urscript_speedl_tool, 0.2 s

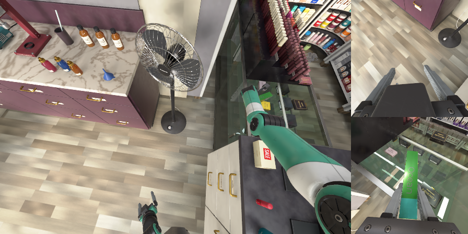R 515 714 411, 61 75 24, 37 0 -93, 33. L -174 879 -163, -32 88 36, 74 0 67, 80. Base. Camera 1523, 0 92 39, 100 0 0

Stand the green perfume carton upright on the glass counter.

speedl(in_tool([0.021, 0.008, -0.024, -0.06, -0.01, -0.32]), a=5) # right
rq_move(255) # right
speedl(in_tool([0.000, 0.000, 0.000, 0.00, 0.00, 0.00]), a=5) # left
rq_move(0) # left
set_base([0.000, 0.000, 0.00])
